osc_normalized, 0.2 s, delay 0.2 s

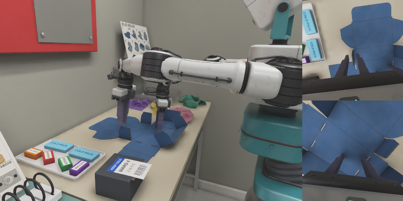R 530 -54 16, 6 4 -100, 56 -83 0, 70. L 624 124 90, 10 1 -99, 15 -99 0, 30. Base. Camera 74 784 429, 50 -83 -27, -85 -52 3

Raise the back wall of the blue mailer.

[0.000, 0.000, 0.000, 0.000, 0.000, 0.000, -0.09, 0.040, -0.009, -0.137, -0.002, 0.000, -0.029, 0.64, 0.000, 0.000, 0.000]
